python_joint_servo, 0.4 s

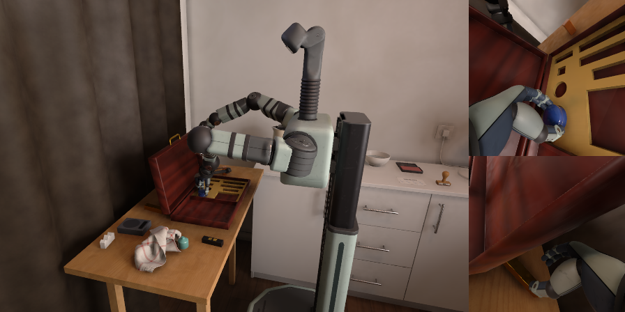R joints 111 36 36 69 14 -24 -73, 640 -272 76, 1 0 -100, 81 59 1, 40, tips 13 13 104, 20 66 105, 5 66 105, -8 34 56. L joints 100 12 62 101 35 22 -51, 481 -58 32, 3 1 -100, -71 70 -2, 38, tips 13 -13 104, 20 -62 105, 5 -64 105, -8 -36 47. Torso joints 719. Base. Camera 52 1067 637, 23 -91 -34, -97 -25 1
right.servo_j([1.931, 0.637, 0.629, 1.212, 0.241, -0.414, -1.273])
right.gripper.move(0.040)
right.move_thumb(0.013, 0.013, 0.104)
right.move_index(0.020, 0.066, 0.105)
right.move_middle(0.005, 0.066, 0.105)
right.move_ring(-0.008, 0.034, 0.056)
left.servo_j([1.751, 0.205, 1.083, 1.771, 0.616, 0.383, -0.894])
left.gripper.move(0.038)
left.move_thumb(0.013, -0.013, 0.104)
left.move_index(0.020, -0.062, 0.105)
left.move_middle(0.005, -0.064, 0.105)
left.move_ring(-0.008, -0.036, 0.047)
torso.move(0.719)
base.move(0.000, 0.000, 0.000)

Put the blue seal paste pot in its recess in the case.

right.servo_j([1.931, 0.637, 0.629, 1.213, 0.241, -0.413, -1.273])
right.move_thumb(0.013, 0.013, 0.105)
left.servo_j([1.752, 0.206, 1.083, 1.773, 0.617, 0.384, -0.892])
left.gripper.move(0.048)
left.move_thumb(0.012, -0.009, 0.104)
left.move_index(0.020, -0.069, 0.105)
left.move_middle(0.005, -0.069, 0.105)
left.move_ring(-0.008, -0.035, 0.049)
